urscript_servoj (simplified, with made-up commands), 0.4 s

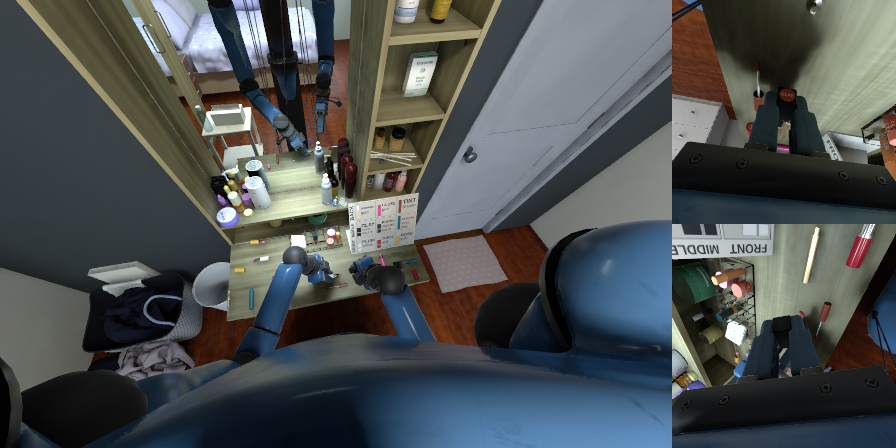R joints -12 -29 131 5 -70 -98, 364 -136 151, 50 19 -84, -79 -30 -54, 17. L joints -26 1 89 26 -80 -67, 392 -41 44, -5 -45 -89, 100 -2 -4, 17. Torso joints 731. Base. Camera 98 -13 893, 52 -10 -85, -19 -98 0
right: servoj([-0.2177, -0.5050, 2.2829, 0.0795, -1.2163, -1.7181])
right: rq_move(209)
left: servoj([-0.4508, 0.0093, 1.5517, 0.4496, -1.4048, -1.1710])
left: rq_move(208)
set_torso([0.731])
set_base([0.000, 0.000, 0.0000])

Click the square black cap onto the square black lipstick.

right: servoj([-0.5582, -0.5537, 2.2052, -0.3428, -0.9704, -1.4275])
right: rq_move(254)
left: servoj([-0.2380, 0.0953, 1.3633, 0.8578, -1.6192, -1.4108])
left: rq_move(255)
